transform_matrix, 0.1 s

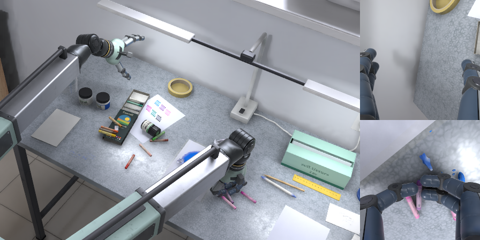R 666 -352 750, 0 0 -100, 84 -54 0, 3, tips 0 -11 129, 12 9 130, -12 8 130. L 927 164 887, 77 -22 -60, -63 -10 -77, 126, tips 0 76 146, 12 -74 147, -12 -74 147. Camera -169 -501 1893, 65 26 -72, 47 -88 10
right matrix: 0.537 0.843 0.004 0.666 0.843 -0.537 0.000 -0.352 0.002 0.003 -1.000 0.750; gripper: 0.003; thumb: 0.000 -0.011 0.129; index: 0.012 0.009 0.130; middle: -0.012 0.008 0.130
left matrix: -0.103 -0.634 0.766 0.927 -0.970 -0.105 -0.217 0.164 0.218 -0.766 -0.604 0.887; gripper: 0.126; thumb: 0.000 0.076 0.146; index: 0.012 -0.074 0.147; middle: -0.012 -0.074 0.147

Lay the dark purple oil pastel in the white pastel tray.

right matrix: 0.537 0.843 0.004 0.666 0.843 -0.537 0.000 -0.352 0.002 0.003 -1.000 0.756; gripper: 0.000; thumb: 0.000 -0.009 0.128; index: 0.012 0.008 0.129; middle: -0.012 0.007 0.129
left matrix: -0.104 -0.634 0.766 0.927 -0.970 -0.105 -0.218 0.164 0.218 -0.766 -0.604 0.887; thumb: 0.000 0.075 0.145
